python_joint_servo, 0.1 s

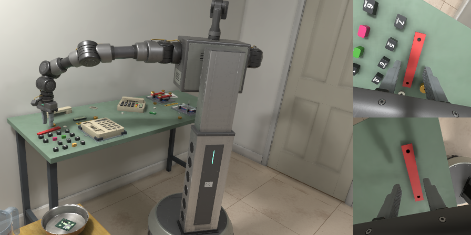R joints 88 32 -114 96 -66 -4 41, 513 -252 55, 0 0 -100, -92 -39 0, 41. L joints 94 101 -134 52 -57 23 2, 93 845 54, -1 0 -100, 72 69 -1, 41. Torso joints 780. Base. Camera -1465 615 692, 90 -27 -35, -25 -96 10
right.servo_j([1.529, 0.553, -1.983, 1.681, -1.144, -0.078, 0.718])
right.gripper.move(0.041)
left.servo_j([1.642, 1.757, -2.337, 0.901, -0.992, 0.394, 0.030])
left.gripper.move(0.041)
torso.move(0.780)
base.move(0.000, 0.000, 0.000)

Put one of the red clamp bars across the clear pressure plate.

right.servo_j([1.509, 0.554, -1.987, 1.667, -1.130, -0.090, 0.711])
left.servo_j([1.639, 1.760, -2.327, 0.906, -0.998, 0.387, 0.026])
